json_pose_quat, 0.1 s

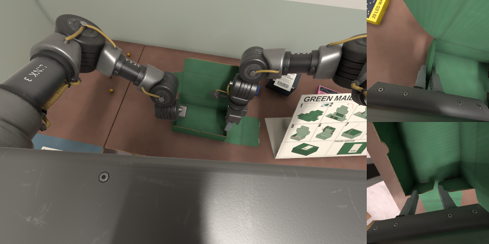R 413 -164 79, -16 2 -99, 98 -15 -16, 49. L 471 56 59, 47 -8 -88, -16 -99 0, 10. Base. Camera 107 3 743, 41 3 -91, 6 -100 0
{"right": {"position": [0.413, -0.164, 0.079], "rotation": [0.061, -0.757, -0.648, 0.053], "gripper": 0.049}, "left": {"position": [0.471, 0.056, 0.059], "rotation": [0.021, 0.967, -0.075, 0.244], "gripper": 0.010}, "base": [0.000, 0.000, 0.000]}

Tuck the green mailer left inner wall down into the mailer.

{"right": {"position": [0.414, -0.164, 0.070], "rotation": [0.060, -0.757, -0.649, 0.051], "gripper": 0.051}, "left": {"position": [0.473, 0.059, 0.055], "rotation": [0.018, 0.967, -0.077, 0.244], "gripper": 0.009}}
